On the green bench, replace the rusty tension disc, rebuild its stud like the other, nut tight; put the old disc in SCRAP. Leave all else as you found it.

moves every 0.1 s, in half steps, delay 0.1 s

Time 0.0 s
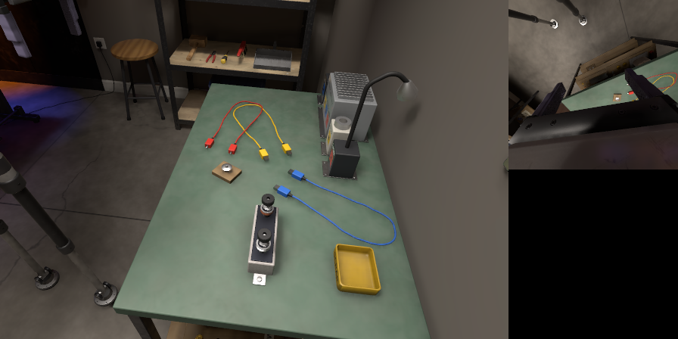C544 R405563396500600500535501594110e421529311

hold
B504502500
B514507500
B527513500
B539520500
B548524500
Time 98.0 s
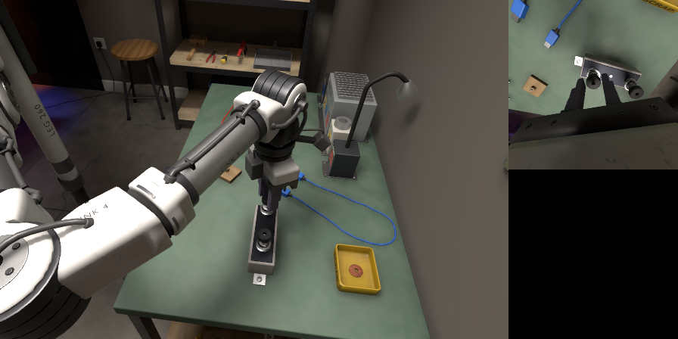C544 R511617348500600500550500414031e451570282

hold
hold
R500500500498502500481
R500500500498508500500
R500500500500536500500
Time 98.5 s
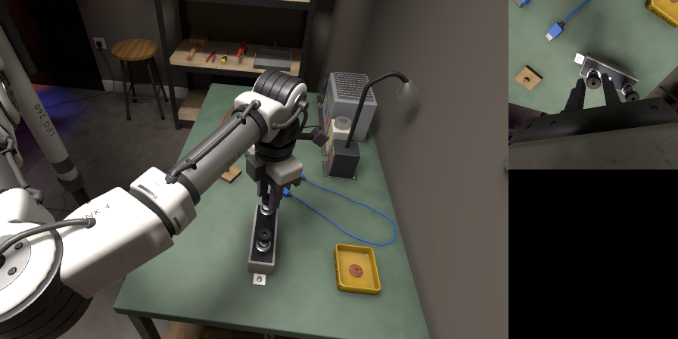C544 R511617348500600499551500414031e451570283

R500500498502568500500e498500498
R500500500500592500500
R500500500500606500500e500498500
R498500500502610500500
R498500500502610500500e500496500
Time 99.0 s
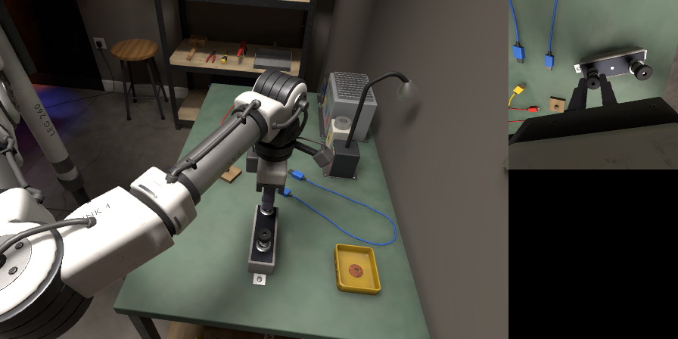C544 R511617348500600499481499402024e451570283

R498500500502610500500
R500500500502612500500e500496500
R500500500502612500500
R500500500502610500500
R500500500502610500500e498500498
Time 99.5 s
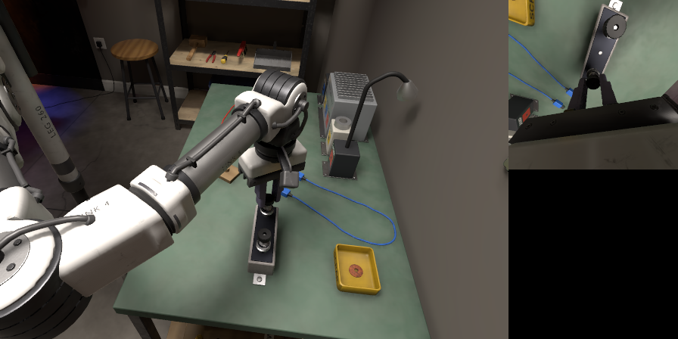C544 R511617348500600499406500465024e451569282

R500500500502610500500
R500500500502610500500e500498500
R500500500502612500500
R500500500502612500500e498500498
R500500500500610500500
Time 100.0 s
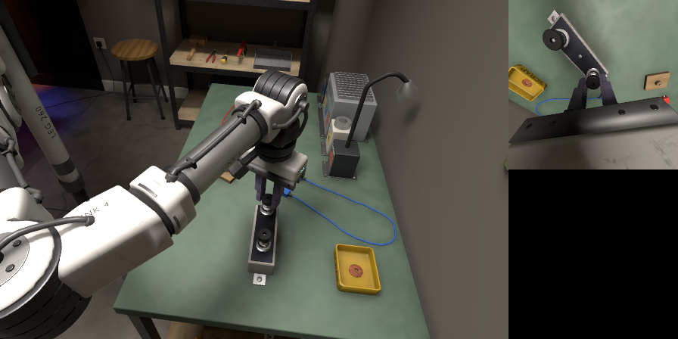C544 R511617348500600500421500562024e451569282

R500500500500610500500e500498500
R500500500500610500500
R500500500500610500500e500494498
R500500500500612500500
R500500500500612500500
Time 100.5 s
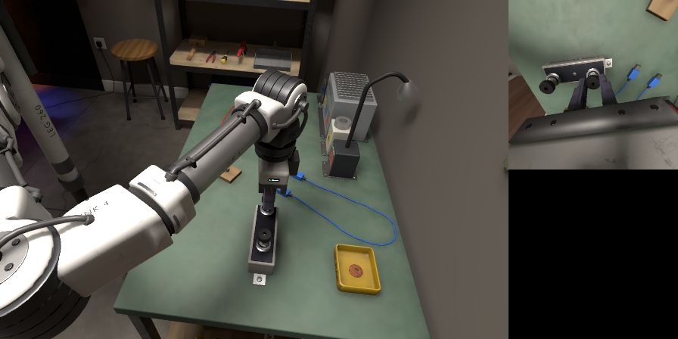C544 R511617348500600500511500599024e451569282

R500500500500610500500e497494496
R500500500502610500500
R500500500502610500500
R500500500502610500500e500498498
R500500500502610500500
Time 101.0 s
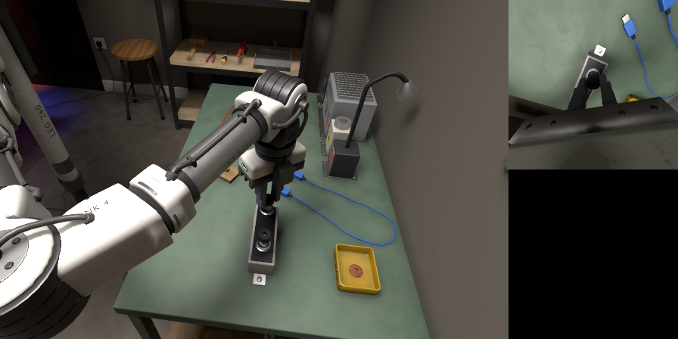C544 R511617348500600500590500543024e451569282

R500500500500602500500
R500500500500588500500e500500498
R500500500500554500500
hold
hold
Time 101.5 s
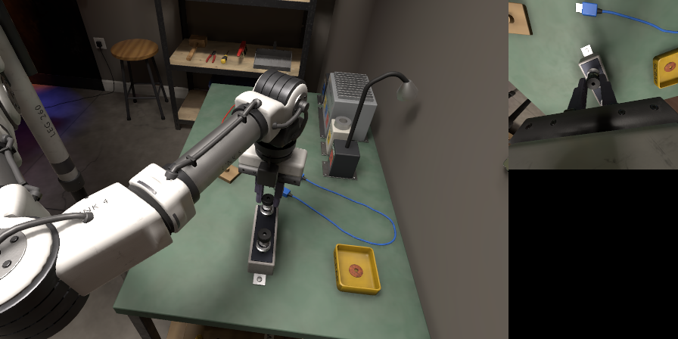C544 R511617348500600500596500472024e451568282

hold
R500500500500498500510
R500500500500492500508
R500500500500464500500
R500500500500432500500e497500496
R500500500500408500500
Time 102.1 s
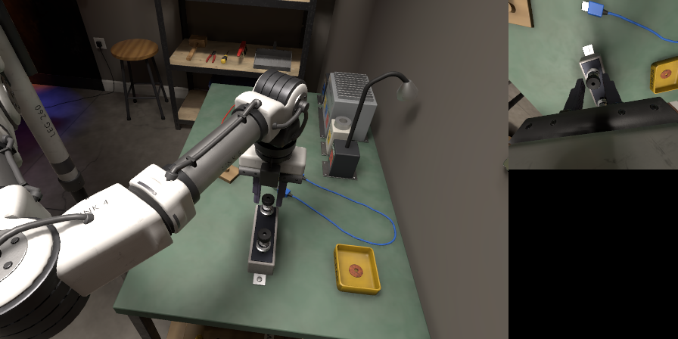C544 R511617348500600500599500490032e451568282

R500498500500396500500e500498498
R500500500500390500500
R500500500500390498500e500498500
R500500500500390500500
R500500500498390500500
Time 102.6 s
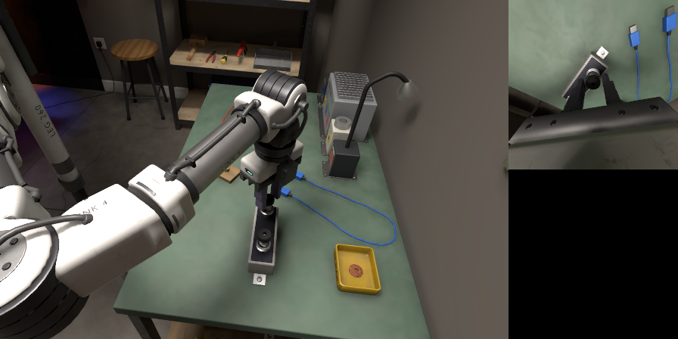C544 R511617348500600500565500576032e451568282

R500500500500390500500e500504500
R500500500500390500500
R500500500500390500500e500500500
R500500500500390498500
R500500500500390498500e500496500
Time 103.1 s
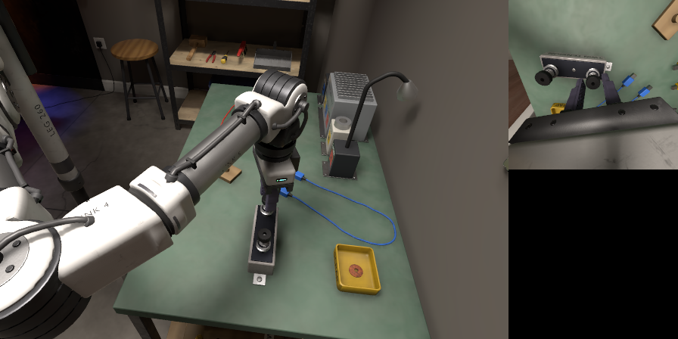C544 R511617348500600500469500595032e451569282

R500500500498390500500
R500500500498390500500
R500500500500390500500e500498500
R500500500500390500500
R500500500500390500500
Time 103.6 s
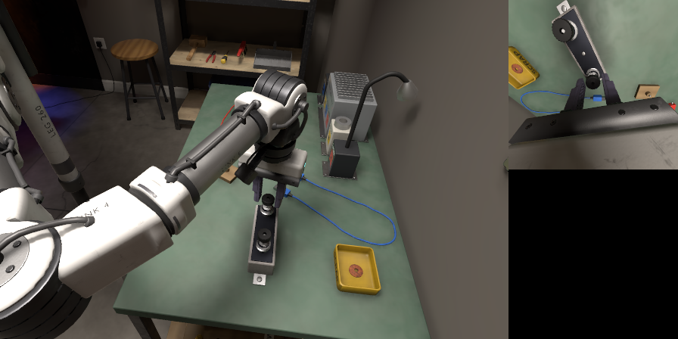C544 R511617348500600500403500524032e451570282

R500500500500390500500e500502500
R500500500500392498500
R500500500500400498500e500494500
R500500500500414500500
R500500500498448500500
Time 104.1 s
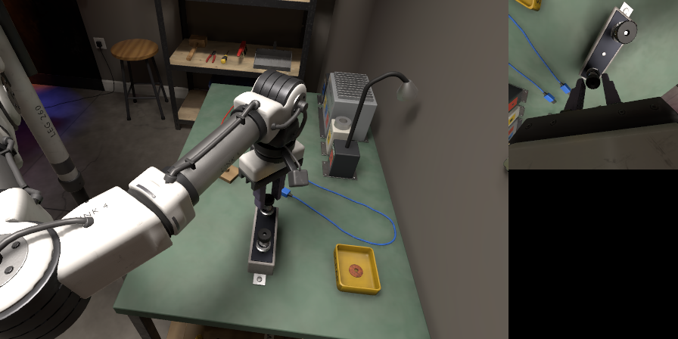C544 R511617348500600500430500429032e451570282

R500500500
R500500500500496500500
hold
hold
R500500500500502500481
R500500500500510500500
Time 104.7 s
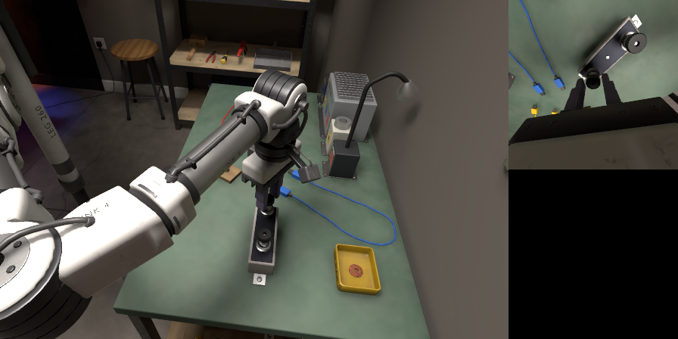C544 R511617348500600500437500423032e451570282

R500500500500538500500
R500500500500570500500e500498500
R500500500500592500500
R500500500502604500500e498500498
R500500500502610500500
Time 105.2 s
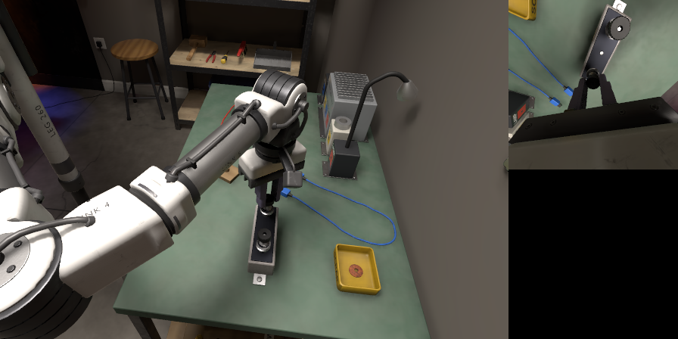C544 R511617348500600500406500467023e451570282

R500500500500612500500e500496500
R500500500500610500500
R500500500500610500500
R500500500500612500500e500494498
R500500500502612500500
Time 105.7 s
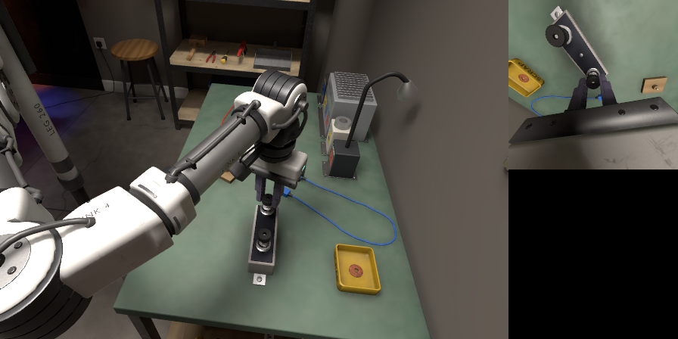C544 R511617348500600500417500555023e451570282

R500500500502610500500
R498500500502610500500e498498498
R498500500502612500500
R498500500502610500500e498500498
R498500500502602500500
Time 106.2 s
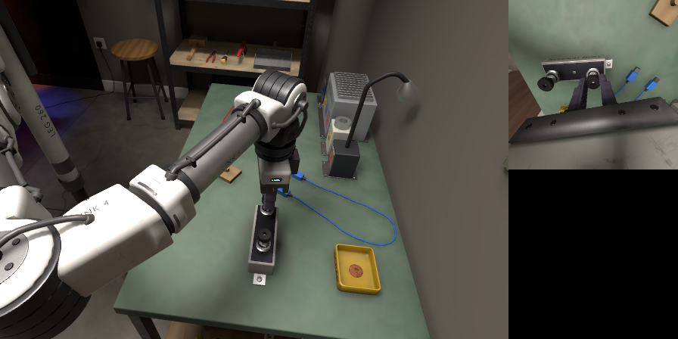C544 R511617348500600499515501599023e451569282

R498500500502590500500e497496496
R498500500502570500500
R498500500502550500500
R498500500502542500500
R498500500502540500500
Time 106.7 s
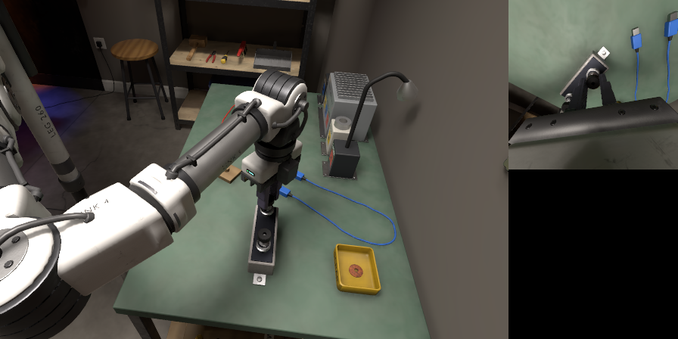C544 R511617348500600499570501572023e451568282

R500500500502540500500
R500500500502538500500e499498496
R500500500502526500500
hold
hold
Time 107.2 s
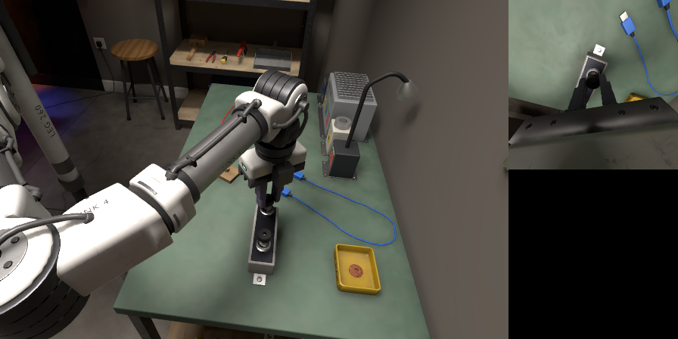C544 R511617348500600499588500547023e451568282

R498500500500502500527
hold
hold
hold
R500500500
hold
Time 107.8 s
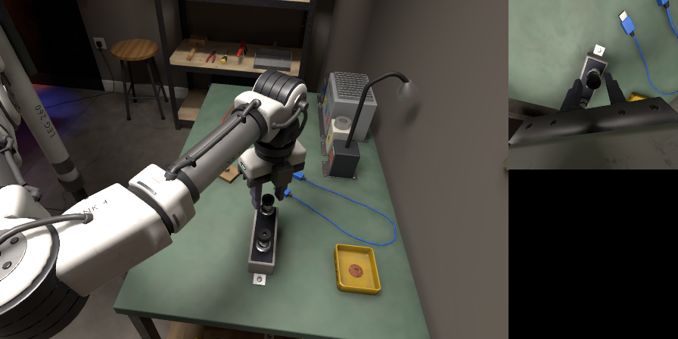C544 R511617348500600500589500546050e451568282

R502498500
R500482500
R496466501
R484454502
R468446501e484468488
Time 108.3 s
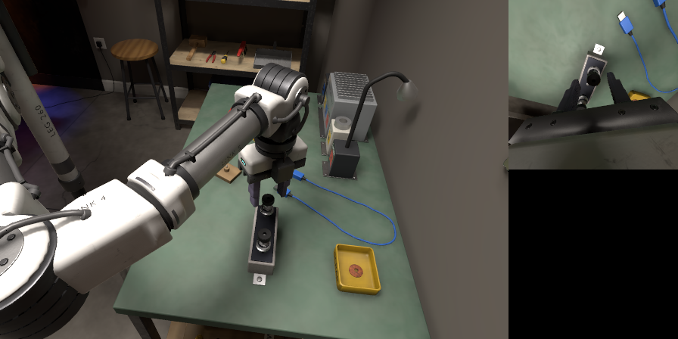C544 R510613348500600500589500545050e450566282

R456436500e471436482
R450430501e470426486
R458440502500500500500
R470460502
R486480500
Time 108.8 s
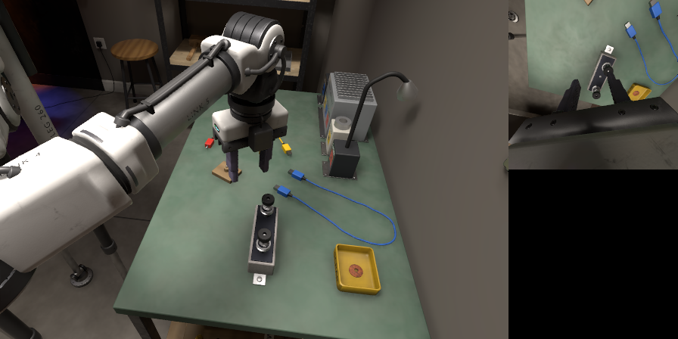C544 R500597348501600500589500545050e445554279

hold
hold
hold
hold
hold
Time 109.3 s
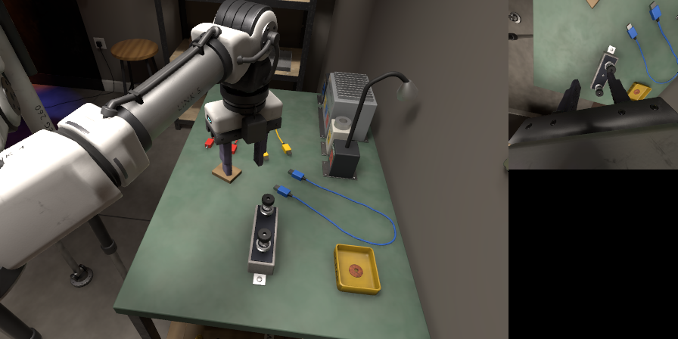C544 R498595349500600500589500545050e444553279

hold
hold
hold
hold
hold
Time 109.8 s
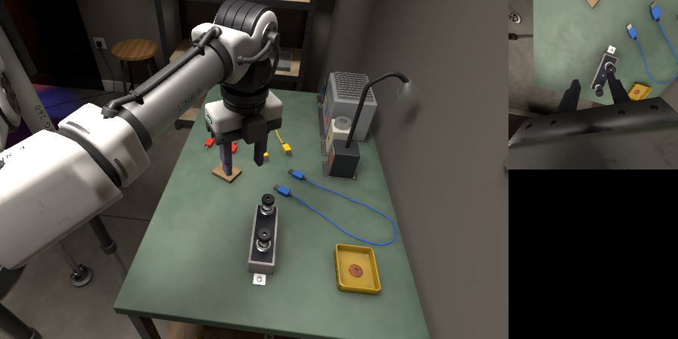C544 R498595349500600500589500545050e444553279

done
